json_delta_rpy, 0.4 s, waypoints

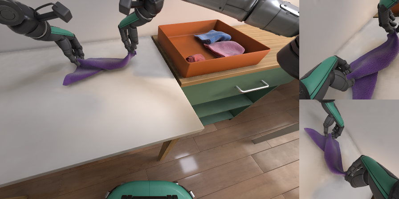R 663 74 859, 3 4 -100, 60 80 5, 0, tips 15 40 124, 16 57 125, 4 52 126, -13 48 122, -27 50 109. L 617 277 842, 0 -1 -100, -100 -6 0, 18, tips 15 -31 124, 21 -65 125, 4 -63 125, -12 -64 121, -28 -66 109. Base. Head 0 32. Camera 246 0 1086, 59 0 -81, 0 -100 0

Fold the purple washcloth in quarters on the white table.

{"right": {"thumb": {"thumb_x": 4.3, "thumb_y": 34.1, "thumb_z": -18.2}, "index": {"index_x": 3.2, "index_y": -19.6, "index_z": -8.6}, "middle": {"middle_x": 0.8, "middle_y": -11.0, "middle_z": -5.9}}, "left": {"grip": 0.05, "thumb": {"thumb_x": -0.4, "thumb_y": -7.3, "thumb_z": 0.1}, "index": {"index_x": 0.0, "index_y": 6.4, "index_z": 0.1}, "middle": {"middle_x": 0.0, "middle_y": 8.1, "middle_z": 0.1}, "ring": {"ring_x": 0.0, "ring_y": 8.3, "ring_z": 0.0}, "little": {"little_x": 0.9, "little_y": 10.1, "little_z": 0.0}}}
